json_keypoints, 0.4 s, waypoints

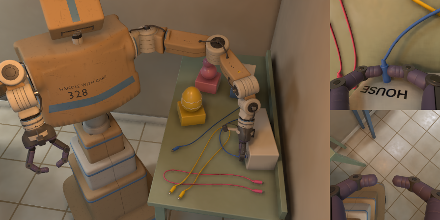R 401 -248 263, 45 1 -90, -2 -100 -2, 22, tips 0 -19 130, 0 19 130. L 529 410 22, 26 -22 -94, -71 61 -34, 5, tips 0 11 128, 0 -11 130. Base. Camera 1087 -243 1056, -64 36 -68, 51 86 -2
{"right": {"points": [347.9, -249.1, 370.4, 401.6, -226.8, 263.4, 400.9, -268.5, 262.5], "thumb": [0.0, -19.5, 130.1], "index": [0.0, 18.8, 130.2]}, "left": {"points": [498.8, 436.4, 135.1, 520.6, 417.6, 17.9, 538.3, 402.3, 26.3], "thumb": [0.0, 10.9, 128.4], "index": [0.0, -10.5, 129.7]}, "base": [0.0, 0.0, 0.000]}

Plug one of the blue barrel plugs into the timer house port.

{"right": {"points": [348.5, -248.7, 370.3, 402.2, -226.6, 263.2, 401.5, -268.2, 262.4], "thumb": [0.0, -19.6, 130.2], "index": [0.0, 19.0, 130.3]}, "left": {"points": [502.3, 438.9, 134.9, 526.6, 418.6, 18.7, 540.7, 406.3, 25.5], "thumb": [0.0, -7.2, 115.4], "index": [0.0, 18.5, 105.5]}, "base": [0.1, 0.0, 0.000]}
